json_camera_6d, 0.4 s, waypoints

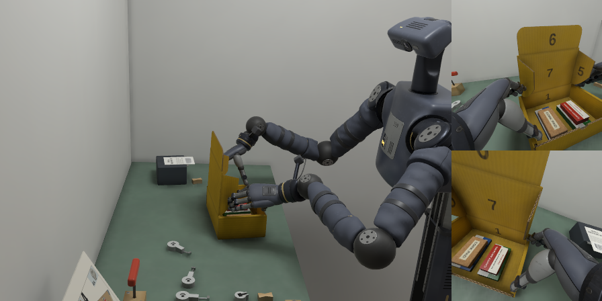R 14 111 1825, 4 100 -8, -99 3 -13, 96, tips 16 -10 124, 21 102 125, 4 102 125, -12 102 121, -27 100 104. L 67 163 1607, -38 52 77, 92 26 28, 95, tips 15 8 124, 19 -103 125, 4 -102 125, -12 -102 122, -28 -102 104. Base. Camera 1678, 4 -94 -35
{"right": {"position": [0.014, 0.111, 1.825], "rotation": [0.131, -0.080, -0.988, -0.991, 0.028, -0.134], "gripper": 0.096, "thumb": [0.016, -0.010, 0.124], "index": [0.021, 0.102, 0.125], "middle": [0.004, 0.102, 0.125], "ring": [-0.012, 0.102, 0.121], "little": [-0.027, 0.100, 0.104]}, "left": {"position": [0.067, 0.163, 1.607], "rotation": [0.052, -0.816, 0.575, 0.923, 0.259, 0.284], "gripper": 0.095, "thumb": [0.015, 0.008, 0.124], "index": [0.019, -0.103, 0.125], "middle": [0.004, -0.102, 0.125], "ring": [-0.012, -0.102, 0.122], "little": [-0.028, -0.102, 0.104]}, "base": [0.000, 0.000, 0.000]}

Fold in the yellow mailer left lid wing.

{"right": {"position": [0.013, 0.125, 1.830], "rotation": [0.123, -0.075, -0.990, -0.991, 0.047, -0.126], "gripper": 0.080, "thumb": [0.015, -0.003, 0.126], "index": [0.020, 0.100, 0.126], "middle": [0.004, 0.100, 0.126], "ring": [-0.012, 0.102, 0.121], "little": [-0.028, 0.102, 0.104]}, "left": {"position": [0.028, 0.154, 1.638], "rotation": [0.002, -0.809, 0.588, 0.893, 0.267, 0.363], "gripper": 0.094, "thumb": [0.015, 0.008, 0.124], "index": [0.022, -0.101, 0.126], "middle": [0.004, -0.102, 0.125], "ring": [-0.012, -0.102, 0.122], "little": [-0.028, -0.102, 0.103]}, "base": [0.000, 0.000, 0.000]}
